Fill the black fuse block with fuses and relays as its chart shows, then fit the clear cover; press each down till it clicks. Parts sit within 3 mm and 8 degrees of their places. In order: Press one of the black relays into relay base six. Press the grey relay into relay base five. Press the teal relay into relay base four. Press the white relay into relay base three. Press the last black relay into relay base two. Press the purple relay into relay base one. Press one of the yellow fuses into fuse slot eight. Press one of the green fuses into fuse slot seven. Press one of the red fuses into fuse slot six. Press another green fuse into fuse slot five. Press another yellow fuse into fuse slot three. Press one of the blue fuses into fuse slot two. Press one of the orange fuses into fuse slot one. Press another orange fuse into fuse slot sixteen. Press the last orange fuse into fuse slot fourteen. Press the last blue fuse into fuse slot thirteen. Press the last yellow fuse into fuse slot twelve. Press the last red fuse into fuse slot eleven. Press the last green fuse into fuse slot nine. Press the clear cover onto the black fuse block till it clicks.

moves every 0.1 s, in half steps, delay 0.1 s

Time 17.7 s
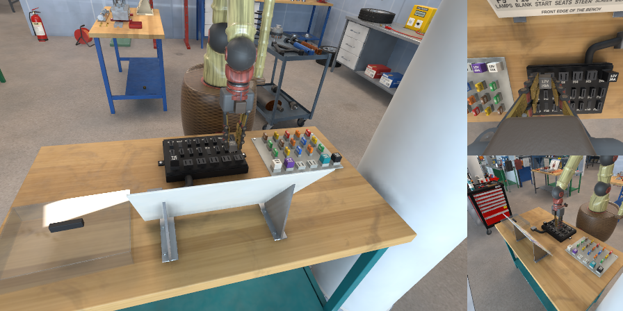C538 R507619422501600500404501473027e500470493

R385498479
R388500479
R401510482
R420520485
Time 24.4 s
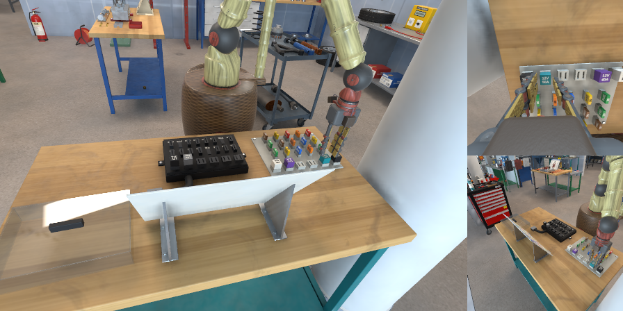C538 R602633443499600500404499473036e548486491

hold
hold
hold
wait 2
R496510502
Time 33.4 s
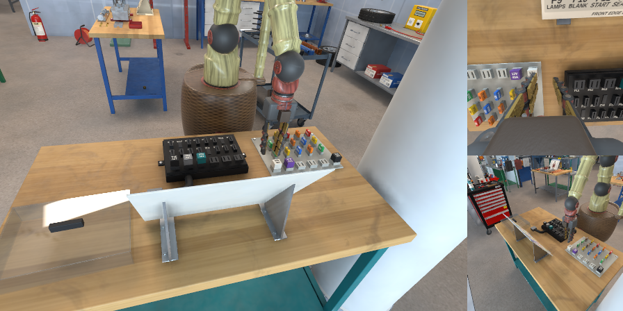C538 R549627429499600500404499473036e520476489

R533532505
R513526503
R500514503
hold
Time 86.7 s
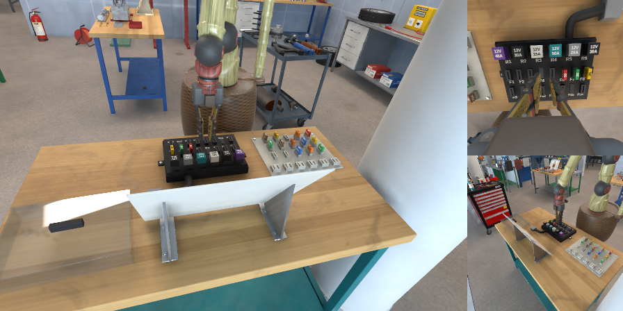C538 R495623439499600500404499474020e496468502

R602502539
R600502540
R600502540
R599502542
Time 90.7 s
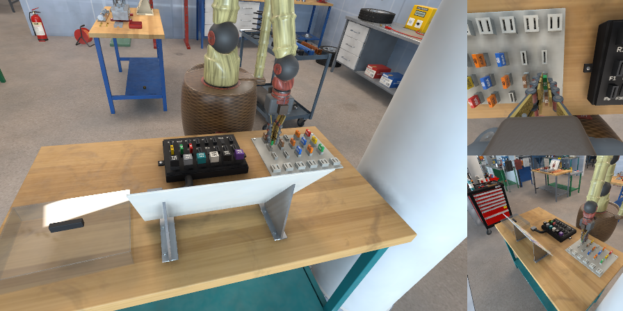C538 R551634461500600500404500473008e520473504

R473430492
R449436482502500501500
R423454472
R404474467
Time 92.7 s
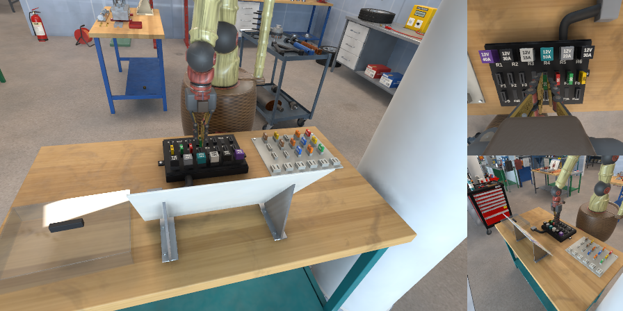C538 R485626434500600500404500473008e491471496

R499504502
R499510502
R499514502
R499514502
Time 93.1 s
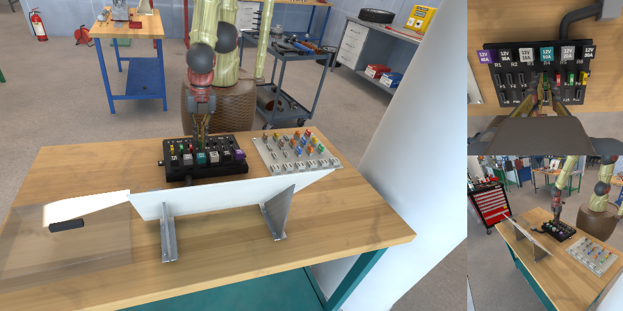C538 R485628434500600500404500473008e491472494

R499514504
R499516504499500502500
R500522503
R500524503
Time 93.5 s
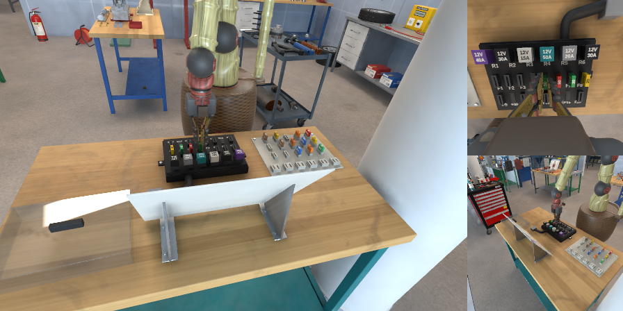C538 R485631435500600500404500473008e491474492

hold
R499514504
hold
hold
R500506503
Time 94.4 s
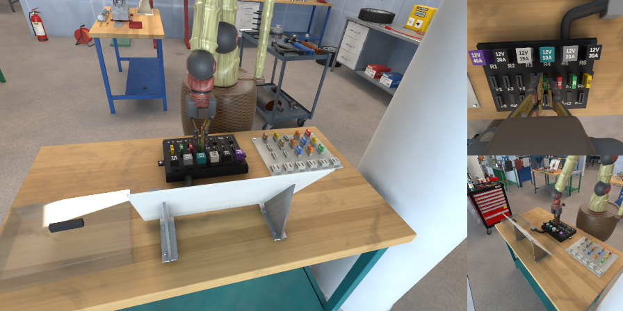C538 R485632434500600500404500473010e491474492

hold
hold
R500494503
R500480503
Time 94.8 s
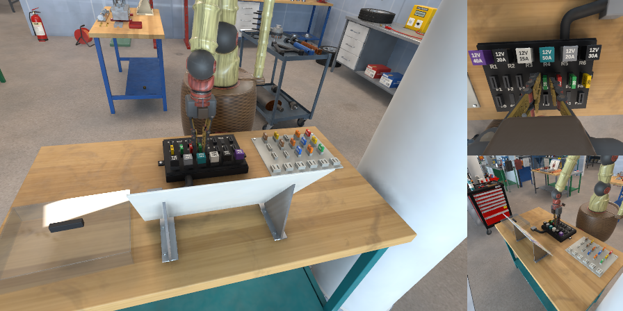C538 R485632434500600500404500473020e491474492

R502464504
R518456513
R541458526
R569472542
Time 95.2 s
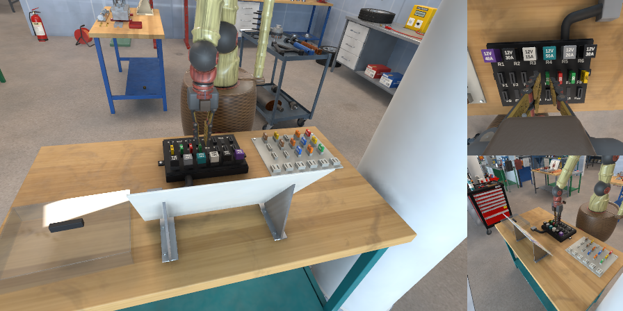C538 R489624437500600500404499473020e493470500

R590488552
R599500557
R600502556
R599502557
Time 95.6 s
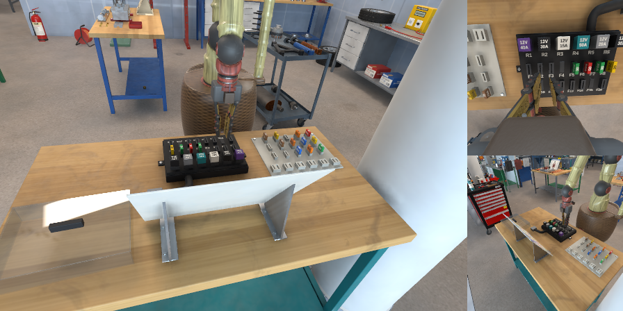C538 R509623448498600499404498473020e501467508

R597502559
R599502557501500496500
R600504559
R600502559
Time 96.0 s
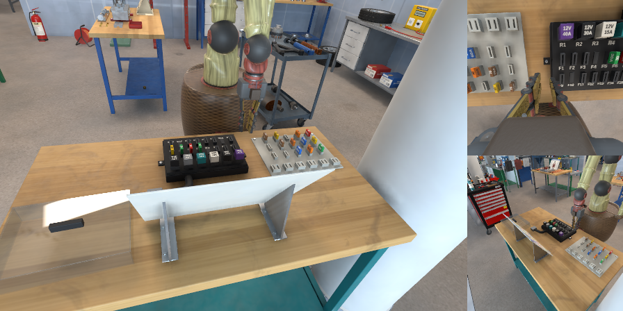C538 R530624460498600499404498473020e507466514

R599502557
R597506559
R594512556502500494500
R581524547
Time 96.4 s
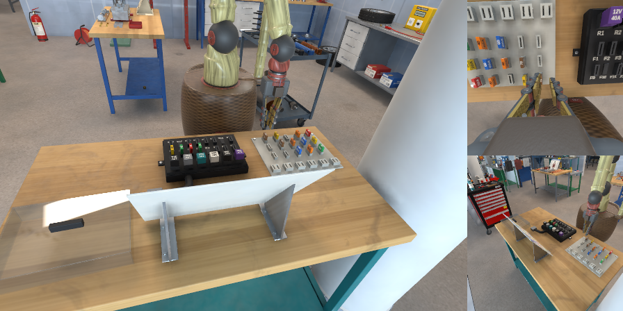C538 R551626472498600499404498473020e515467516

R563534537
R536538523
R515532510
R500518503
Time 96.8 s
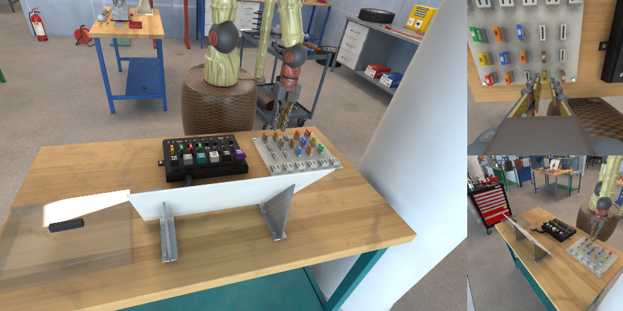C538 R560633477499600499404499473020e523471512

hold
hold
hold
R500498503
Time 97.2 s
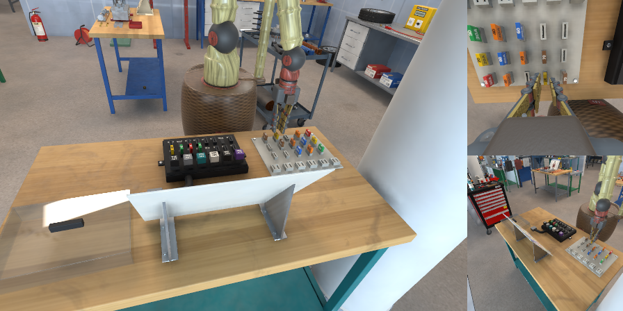C538 R560634477500600500404500473020e524472512

hold
R499506502
R497518500
R497526500
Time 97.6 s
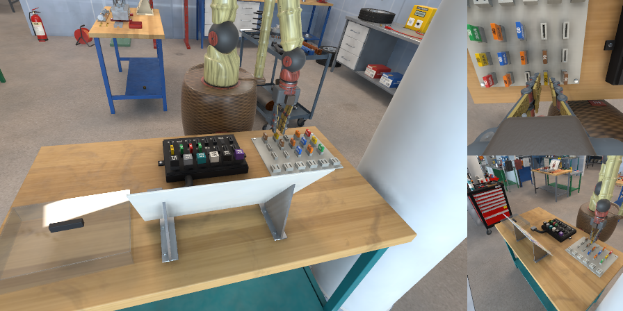C538 R560636477500600500404500473020e525473510

R497524500
R497516503
hold
hold
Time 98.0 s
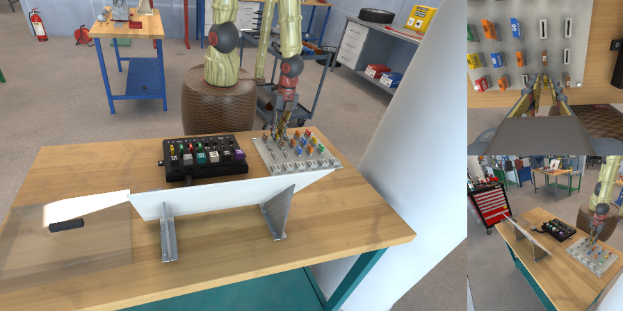C538 R560640477500600500404500473020e528475508

hold
R497496500500500500480
hold
hold
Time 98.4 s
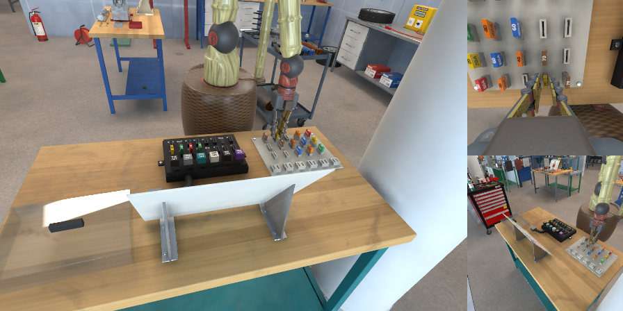C538 R560640477500600500404500473020e528475508

hold
hold
hold
hold
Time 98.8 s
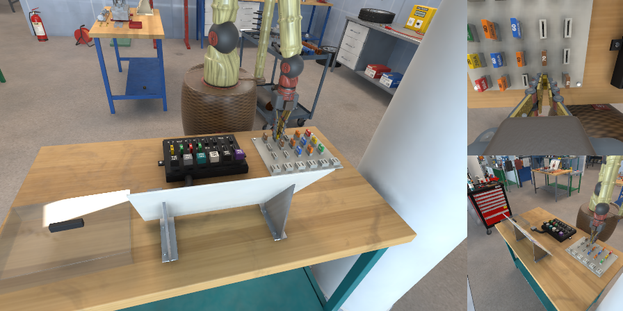C538 R560640477500600500404500473008e528475508

hold
hold
hold
R499490502
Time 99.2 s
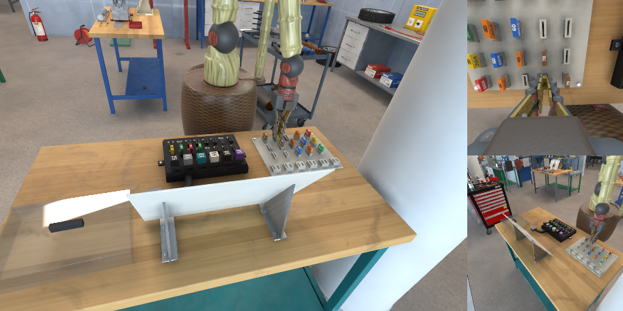C538 R560640477500600500404500473008e528475508

R499474502
R497454503
R496438502
R484430494
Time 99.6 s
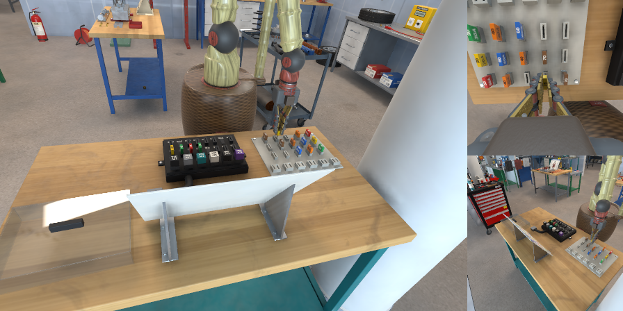C538 R560632477500600500404500473008e522471513

R465430480
R442444465
R422466453
R411484446
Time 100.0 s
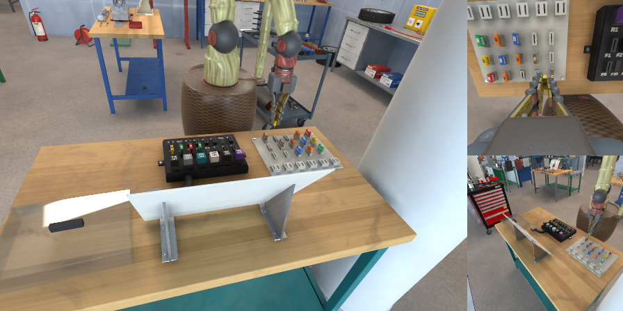C538 R549621470501600500404501473008e511465519

R408494444
R407498445
R406498444
R406498444
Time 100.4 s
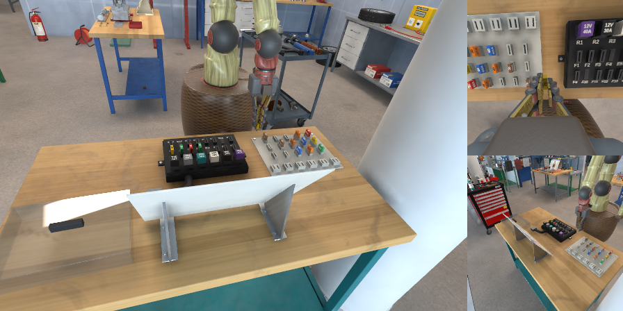C538 R530620458502600501404502473008e506465515

R407498442
R407498445499500504500
R407500445
R416506450
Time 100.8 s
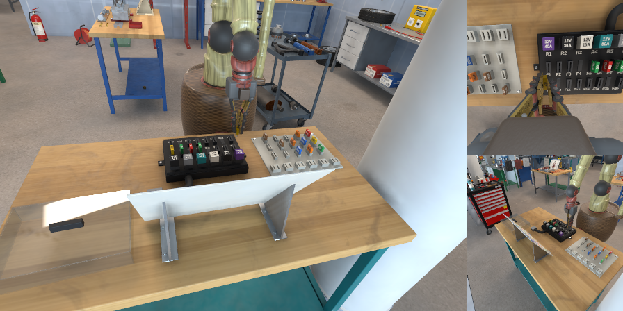C538 R511620446501600501404502473008e501467508

R429516456
R449524471
R471526485
R488520495
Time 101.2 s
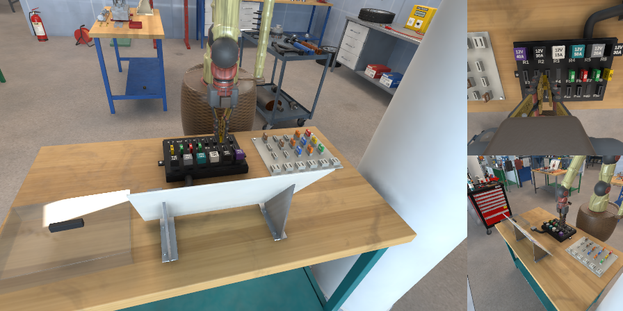C538 R501625439501600501404501473008e498470500

R496510502
hold
hold
hold
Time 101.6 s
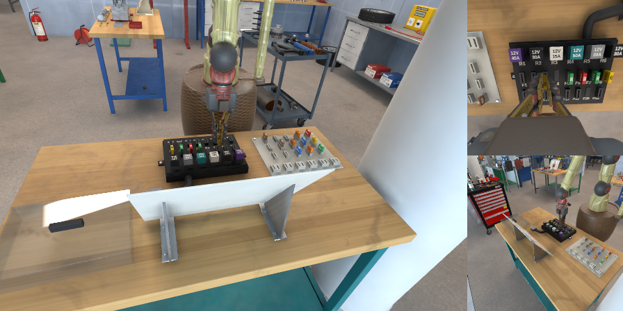C538 R500626439500600500404500473008e498470499

hold
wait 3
R496502502
R496508502
R497512503499500502500
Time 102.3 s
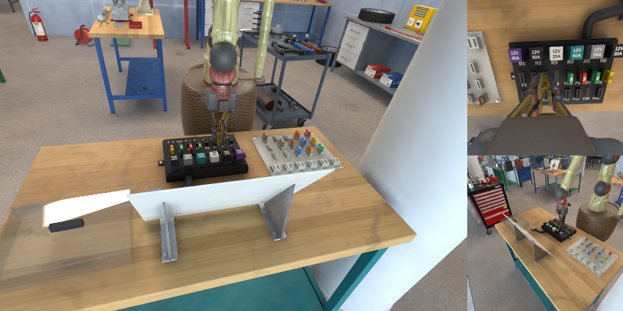C538 R500627439500600500404500473008e497471498

R499512502
R499514502
R499518502
R497522503
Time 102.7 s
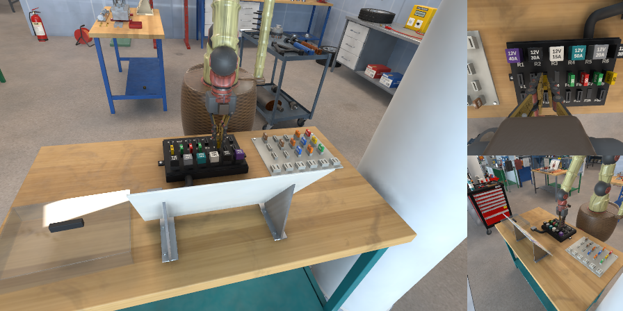C538 R500630439499600500404499473008e498472496

R497522503
R497520503
R497514503
hold
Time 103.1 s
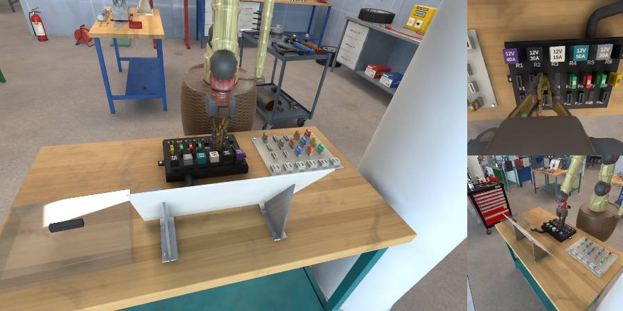C538 R500632439499600500404499473008e498473494

hold
R497506503
R497498503500500500512
R497496503
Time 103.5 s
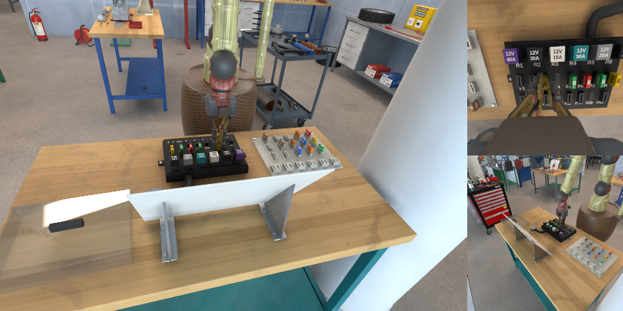C538 R500632439500600500404500473008e498473495

hold
hold
hold
hold
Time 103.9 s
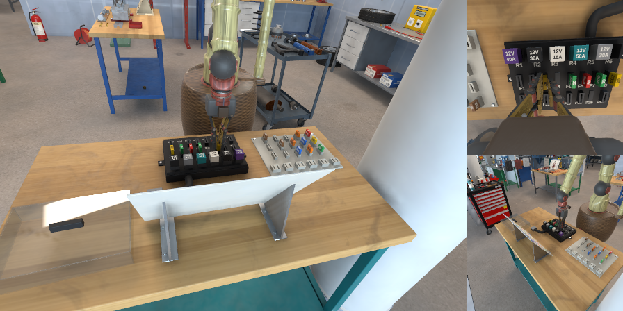C538 R500632439500600500404499473016e498473495

hold
hold
R499494502
R499482502
R502466501
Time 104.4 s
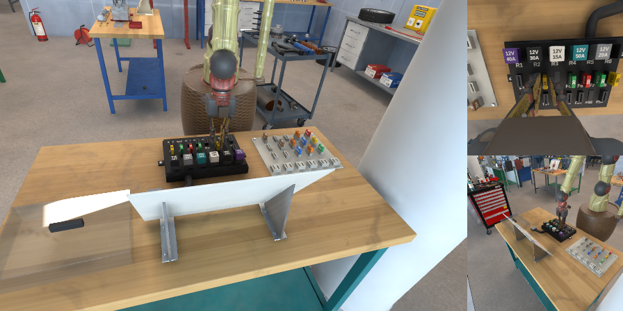C538 R500630439499600500404499473020e498472496

R517458505
R539458510
R569472515
R592486520
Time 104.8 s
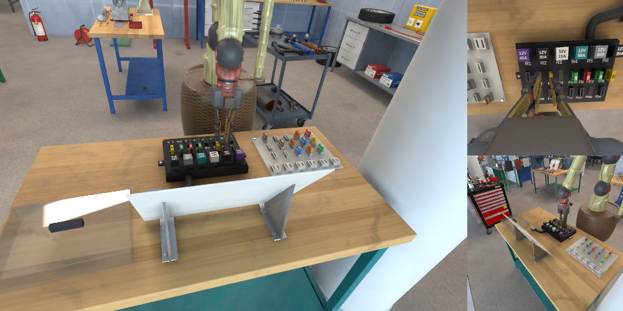C538 R508623441499600499404499473020e501469503

R605498520
R608500520
R606502521501500496500
R605502523
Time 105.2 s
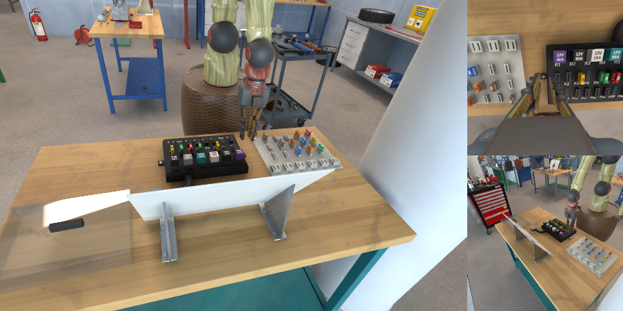C538 R531623445498600499404498473020e509469504

R604502524
R605502523
R606502521
R606502521
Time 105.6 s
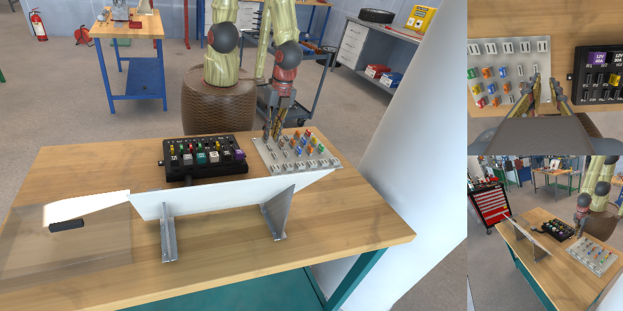C538 R553624449498600500404498473020e519471504

R605506520
R600512519
R583526517
R562536514
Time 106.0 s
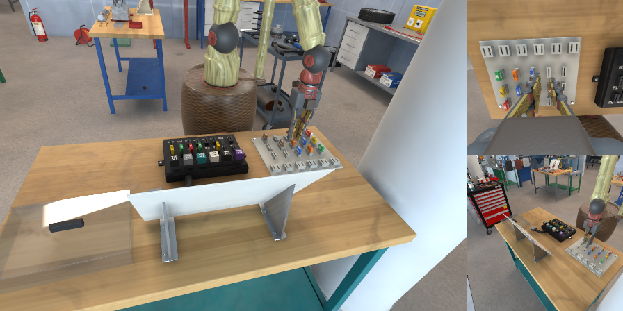C538 R574627453498600499404498473020e530475502

R532538509
R511530502
R499516502
hold
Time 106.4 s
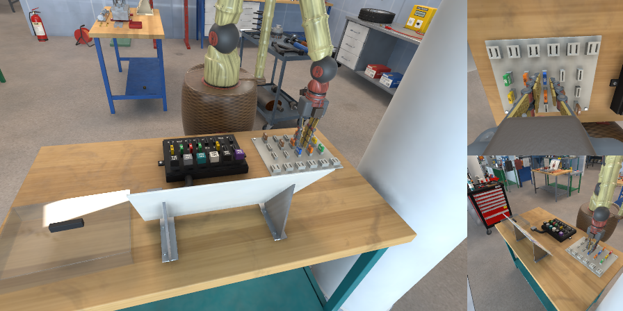C538 R579634454499600500404499473020e535479498

hold
R499498502
R499500502
R500512500
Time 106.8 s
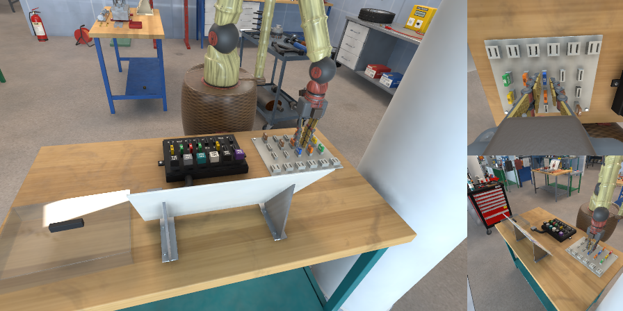C538 R579635454499600500404499473020e535479498

R500524500
R499526502
R497518503
R497508503
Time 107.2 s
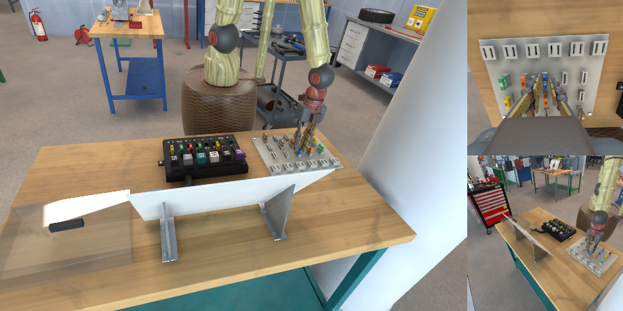C538 R579640454499600500404499473020e538482496

hold
hold
R499496502500500500480
hold
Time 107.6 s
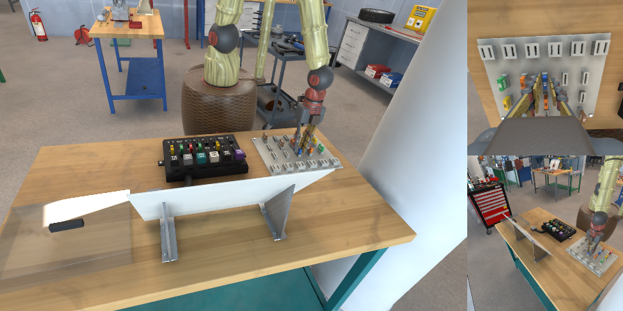C538 R579640454499600500404499473020e538482496

hold
hold
hold
hold
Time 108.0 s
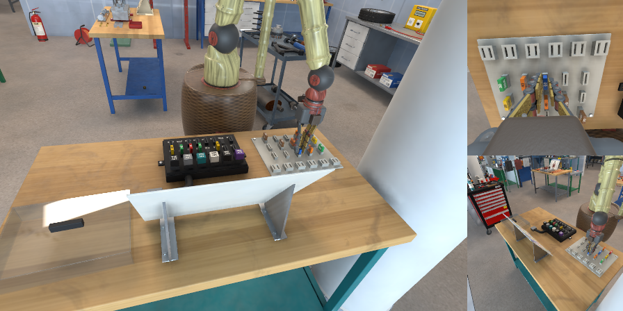C538 R579640454499600500404499473009e538482496

hold
hold
hold
hold
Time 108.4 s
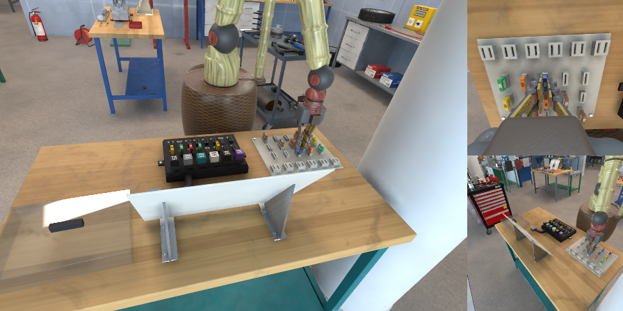C538 R579640454499600500404499473008e538482496

R499494502
R497480503
R496464502
R496444502
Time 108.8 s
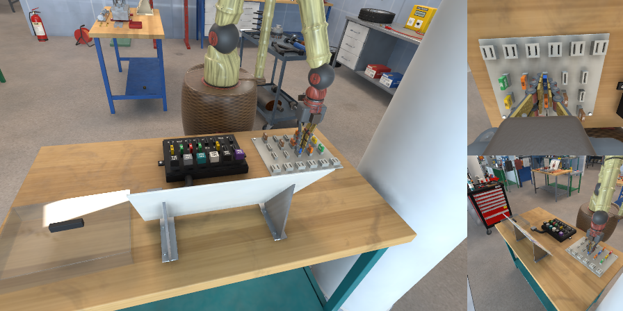C538 R579637454500600500404499473008e536480497

R492430501
R471426496
R443436492
R418456487
